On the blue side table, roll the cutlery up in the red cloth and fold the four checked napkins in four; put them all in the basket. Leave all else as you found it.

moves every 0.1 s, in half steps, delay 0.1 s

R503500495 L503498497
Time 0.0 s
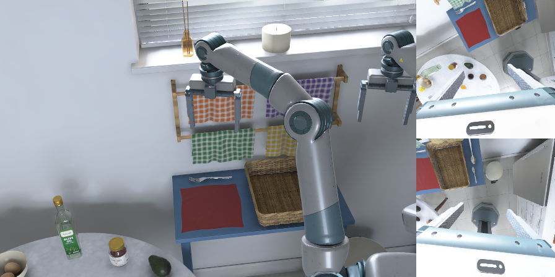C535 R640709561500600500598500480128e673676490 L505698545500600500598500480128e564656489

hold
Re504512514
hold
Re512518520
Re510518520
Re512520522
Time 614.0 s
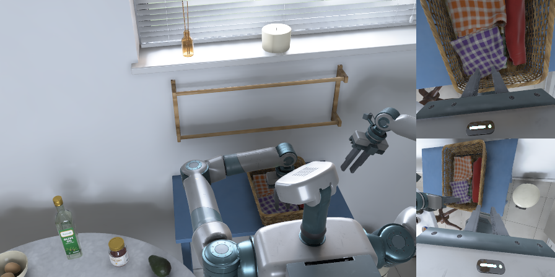C535 R629785593462592511592537509029e714728525 L567825583500600501600500510033e485761562

hold
hold
L499504496
L499510496
L499518496
L499524496
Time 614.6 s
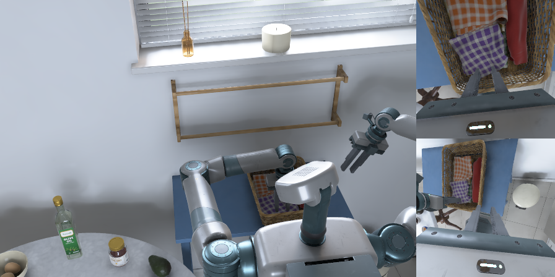C535 R629785593462592511592537509029e714728525 L567826583500600500600500510033e485762562

L498528494
L498530494498500501500
L499524496
L499518496
hold
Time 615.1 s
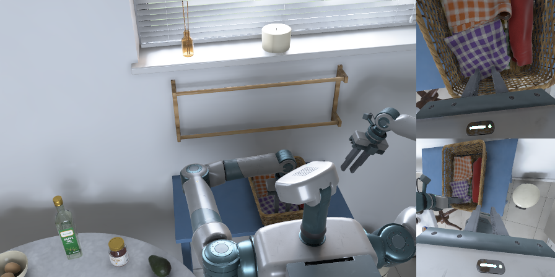C535 R629785593462592511592537509029e714728525 L567832582500600500600500510033e485766562

hold
hold
hold
L498500499
L498502501502500499500
L498504501
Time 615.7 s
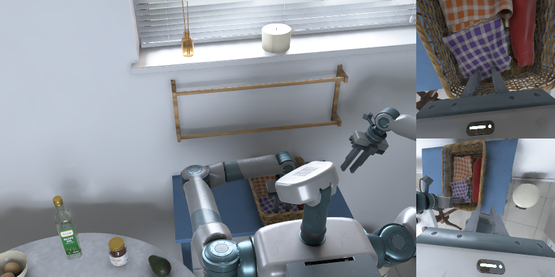C535 R629785593462592511592537509029e714728525 L567833582500600500600500510033e485767562

L499504498
L499504498
L499504498500500500497
L498502499500500500509
L498502499
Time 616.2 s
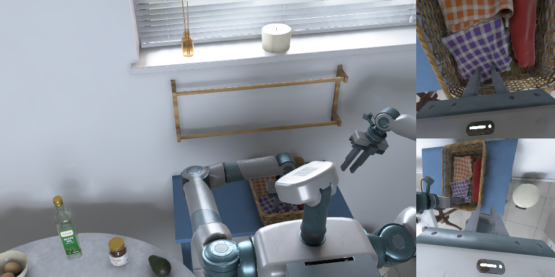C535 R629785593462592511592537509029e714728525 L568834582500600500600500510031e485767562

L497502497500500500496
L495502497
L493502498500500500496
L491502498
L491500498500500500495
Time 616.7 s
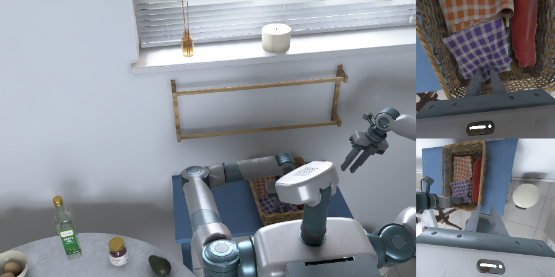C535 R629785593462592511592537509029e714728525 L567834582500600500600500510023e484767561

L491502496
L491502496500500500495
L491502496
L491500496500500500496
L491500496
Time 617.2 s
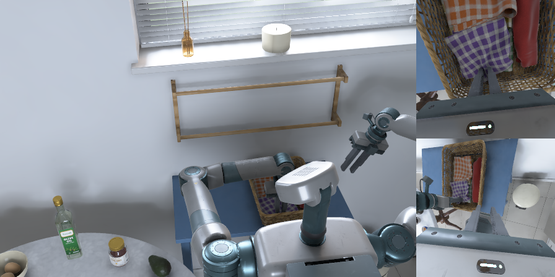C535 R629785593462592511592537509029e714728525 L566834582500600500600500510010e483767561

L491502496500502500497
L491502498
L493502498
L493500498
hold
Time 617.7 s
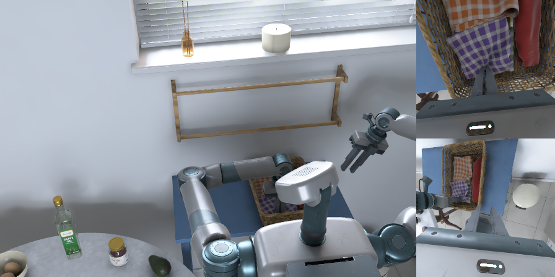C535 R629785592462592511592537509029e714728525 L565834582500600500600499509005e482767561

hold
hold
L497500497500498500506
L495502497
L491502498499498502509
L491502498
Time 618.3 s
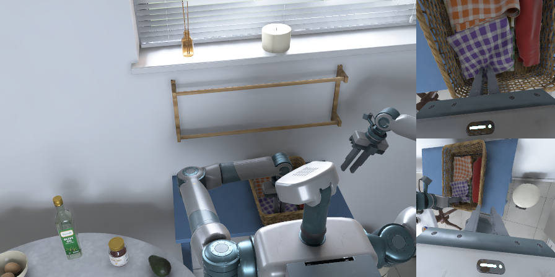C535 R629785593462592511592537509029e714728525 L564834582500600500600499510011e481767561

L491500496499500502505
L491502496500500500500
L491502496500500500505
L491502496
L491500496500500500505
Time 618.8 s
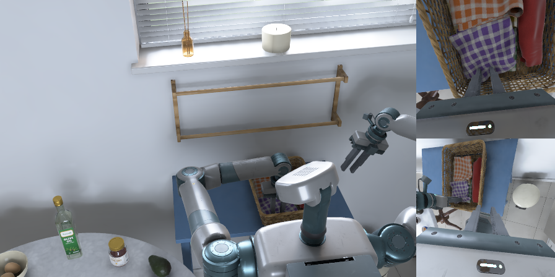C535 R629785593462592511592537509029e714728525 L563834582500600500599500510024e480767561

L491502498
L491502498
hold
hold
hold
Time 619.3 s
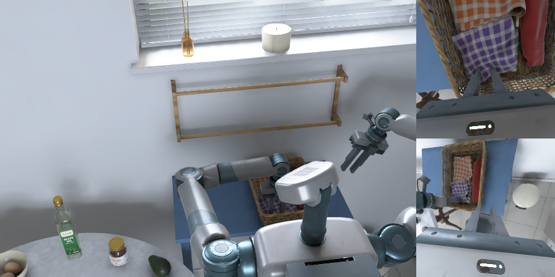C535 R629785592462592511592537509029e714728525 L562834582500600500599500510029e479767560

L495496497
L495488497
L496478499
L498466501
L499456502
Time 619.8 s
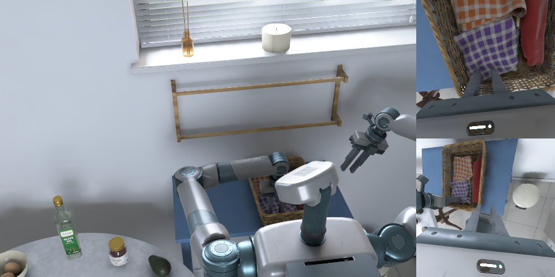C535 R629785593462592511592537509029e714728525 L561832582500600500599500510029e479766560

L497446503502500499506
L494438510
L490430517504500501504
L488424524504500501500
L484422527504500501506
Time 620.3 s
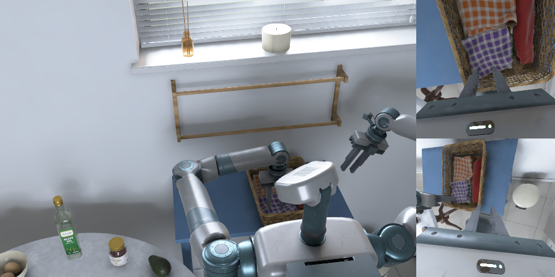C535 R629785593462592511592537509029e714728525 L560819585499600502600500510039e479758561

L485422529506500498500
L483424529508500498508
L481428530511500495500e482458495
L477430531513500494509e477456492
L476432533512500492500
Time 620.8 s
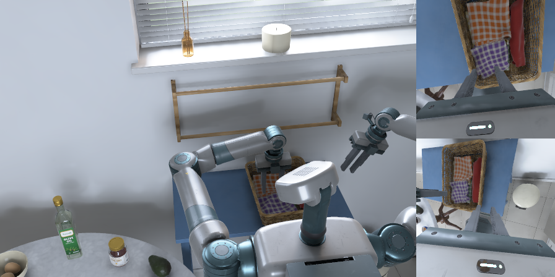C535 R629785593462592511592537509029e714728525 L557803591502600508599498510062e475749560

L474436534513500494503
L479446529509500495500
L483458521507500496500
L489476511
hold
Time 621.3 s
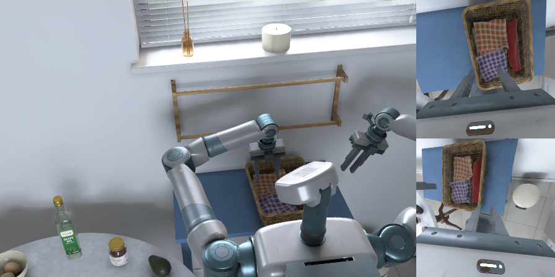C535 R629785593462592511592537509029e714728525 L553793597505599514599493510065e471743558

hold
hold
R500494492499500498506 L490492486502500499505
R499490488501500496519 L479484475502500499513
R499486480502500493500 L464474460
R499482473504500493512 L455468450504500499509
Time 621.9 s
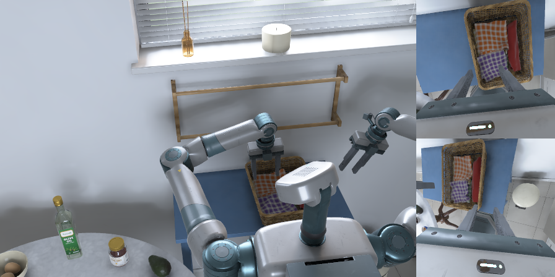C535 R629785592463592510593537509048e714728524 L551792596505599515599493510078e469743558

R500482471504502493500 L450466445
R502482468502502493513 L447468442504500499508
R502482468502502491500e502484491 L446470440
R501484466502500491513e500482492 L446472440502498499508
R501486466504500491500 L445474440502498499500
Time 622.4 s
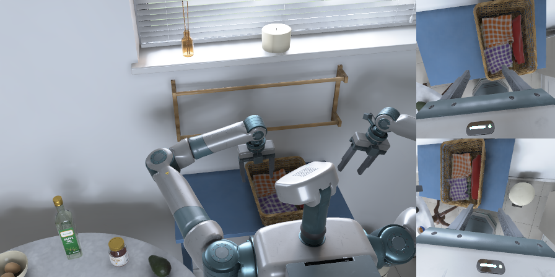C535 R630782586468594513595531509073e715726522 L542786585506598518599492509095e458740552

R501486465504500493512 L445478440503500497507
R502488462502500493500 L445478440
R502488462502500493513 L444480438501500498508
R500488463502500493500 L444482438502500499500
R502488460505500495512 L444482438502500499507
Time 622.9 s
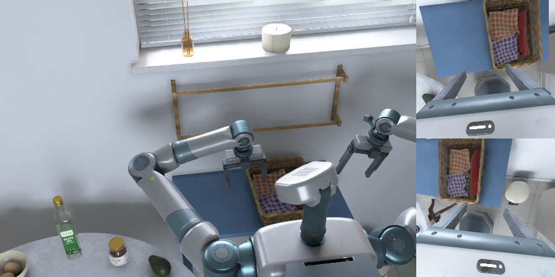C535 R630779579473595516596525509111e717724518 L529781572508598520599490510118e443738542

R501490458505500495500 L444484438502500499500
R503492458503502495505 L445486440502498499503
R501494466501502496500 L453490450
R501496475501500496500 L465494462
R500498485 L480496479500500500500
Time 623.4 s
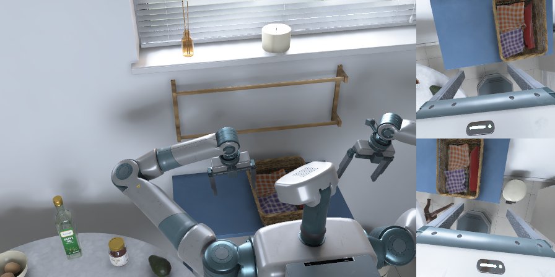C535 R631778571477596518597522509128e718724515 L519778561508597522599489510128e433737534

hold
R499498496500500500500
hold
hold
hold
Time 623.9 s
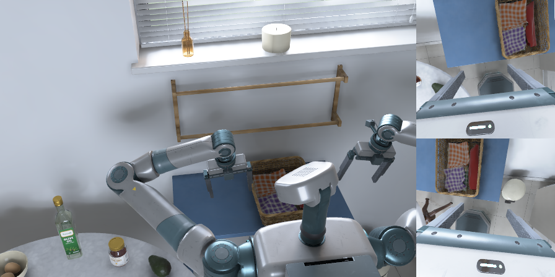C535 R631778570478596518597521509128e718724515 L516778559508597522599489510128e431737532

R499498498
hold
hold
hold
hold
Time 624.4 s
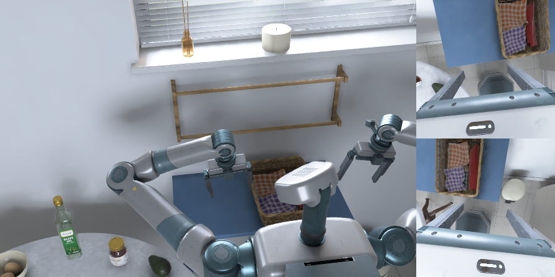C535 R631778570478596518597521509128e718724515 L516778559508597522599490510128e431737532

done
